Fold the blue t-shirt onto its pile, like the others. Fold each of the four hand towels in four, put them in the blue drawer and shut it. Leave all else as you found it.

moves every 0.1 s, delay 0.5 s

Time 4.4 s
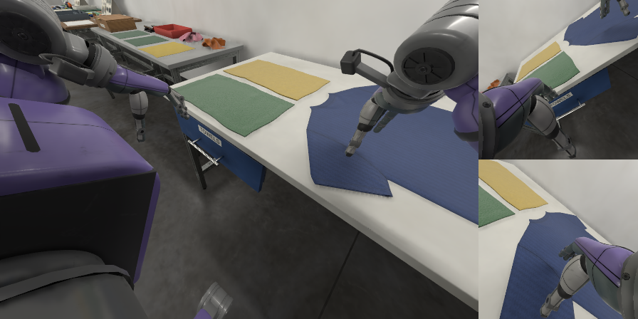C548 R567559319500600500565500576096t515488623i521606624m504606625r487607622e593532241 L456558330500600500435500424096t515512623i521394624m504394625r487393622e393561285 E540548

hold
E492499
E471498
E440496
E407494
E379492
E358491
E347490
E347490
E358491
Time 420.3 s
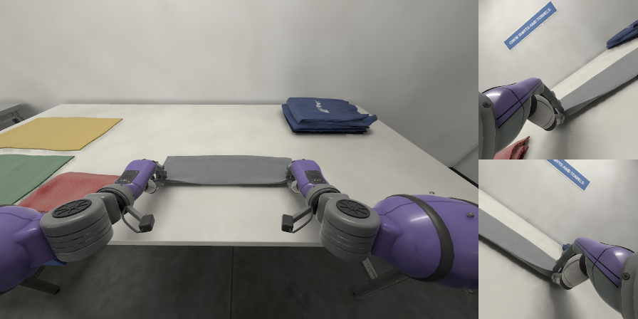C540 R538587328500584554500446584002t517542623i521559626m504558626r488553622e612553263 L444587329500584554500554416002t516458622i521441625m504441625r487446622e379547244 E500540

R500500498t498488501i500507500m500506500r500508500 L500499498t499511502i500494500m500495501r500494500
R500499497t499495500i500503500m500502500r500504500 L500500498t500505500i500497500m500497500r500497500
R500499497t500494500i500505500m500506500r500506500 L500500498t500505500i500495500m500495500r500495500
R500499498t500499500i500501500m500502500r500502500 L500500497t500501500i500498500m500498500r500498500
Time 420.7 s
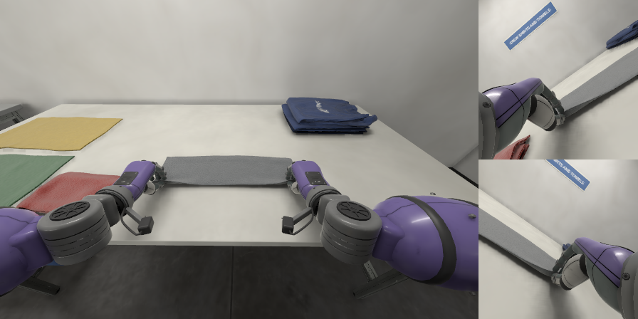C540 R538587328500584554500446584004t517540623i521559626m504559625r488555622e612552263 L444587328500584554500554416004t516460623i521441625m504441625r487443622e379546244 E500540

R500500498t500495500i500505500m500506500r500506500 L500499497t500505500i500495500m500495500r500495500
R500499498t500498500i500502500m500502500r500503500 L500499498t500503500i500498500m500497500r500498500
R501496499497500500500t500495500i500505500m500505500r500506500 L499495499498500500500t500505500i500495500m500495500r500495500
R502491500495500500500t500498500i500502500m500502500r500502500 L498491500495500500500t500502500i500498500m500498500r500498500
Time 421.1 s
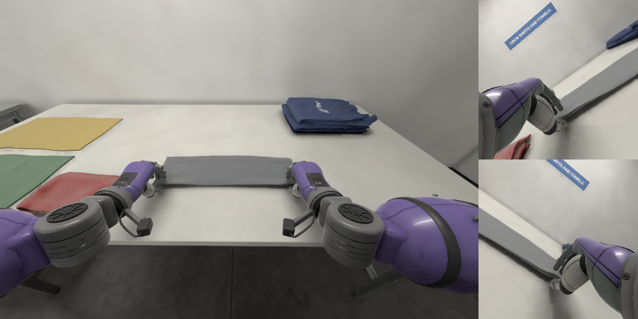C540 R538586326500584554500446584019t515529624i521564625m504563625r488563622e612552262 L444586327500584554500554416019t515471624i521436625m504437625r487436622e379546243 E500540

R502489501494500500500t500495500i500505500m500504500r500504500 L498489501493500500500t500504500i500496500m500496500r500496500
R502489500493500500500t500498500i500502500m500502500r500501500 L498490501492500500500m500498500
R502489501492500500500t501496500i500504500m500504500r500504500 L498490501493500500500t500504500i500496500m500496500r500496500
R503490501493500500500i500502500m500502500r500502500 L498489501493501500500i500498500
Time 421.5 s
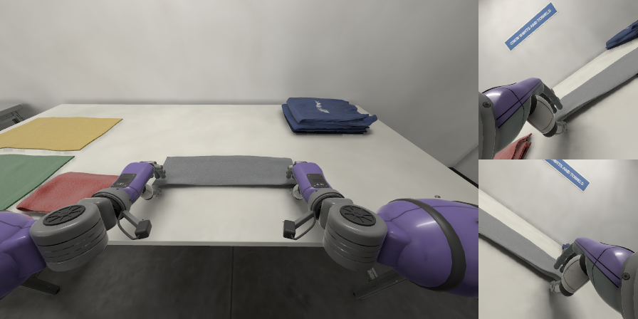C540 R538586326500585553500447585028t515526624i521568625m504568625r488569622e612551262 L444586326500585553500553415028t515475624i521432625m504431625r487431622e378545243 E500540

R505489503494498499500t500497500i500503500m500503500r500503500 L497489503493504501500t500503500i500497500m500497500r500497500
R508489506494495499500t500498500i500502500r500502500 L497489506494508501500m500498500
R509489508494494499500t500498500i500502500m500502500r500502500 L496489508495509501500t500502500i500498500m500498500r500498500
R509489508495494499500t500498500i500502500m500502500r500502500 L496488508495509501500t500502500i500498500m500498500r500498500
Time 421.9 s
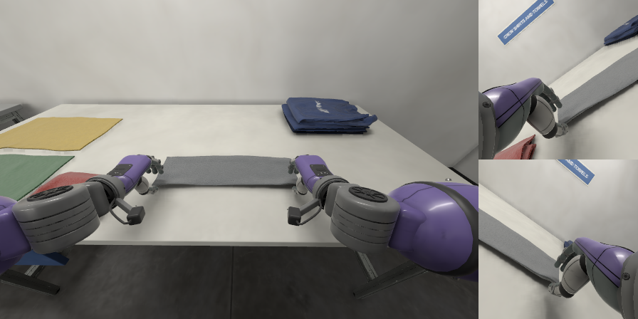C540 R539581325500590544500456590035t515522624i521572625m504572625r488572622e613547263 L443581326500590544500544410036t515479624i521428625m504428625r487427622e378542243 E500540

R510488508495494500500t500498500r500502500 L496489508495510501500
R510488508495494500500t500498500i500502500m501502500r500502500 L496489508495510501500t501502500i500498500m500498500r500498500
R510489507494495499500t500498500 L496488508495510501500m500499500
R509489507494494499500t500498500i500502500m500502500r500502500 L496488508495510501500t500502500i500498500m500498500
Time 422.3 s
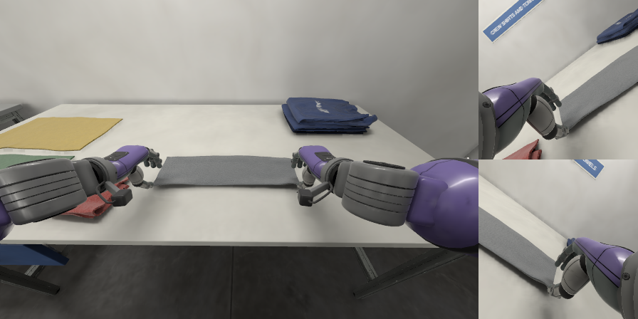C540 R542578327499593537496463593041t515519624i521575625m504575625r487575622e615543262 L442577327502593536492536407041t514481624i521425625m504425625r487424622e377540243 E500540

R509489508495494500500 L496490507495509501500m500499500r500499500
R510489508495494500500t500498500i500502500m500502500r500502500e501489497 L497489508494510501500t500502500m500498500r500498500
R509489508495495499500m500501500 L497489508494510502500i500499500m500499500
R508490507495495499500 L497490507495509501500
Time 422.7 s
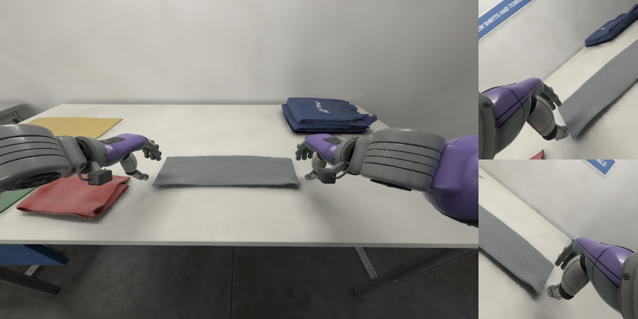C540 R546572330497596528486472595045t515517624i521577625m504577625r487578622e618537257 L440572331505596527476528407046t515483624i521423625m504422625r487422622e377536243 E500540

R505494504 L498494504
R502497502 L499498501499502500500
R500499500500500500500 L500500500
hold
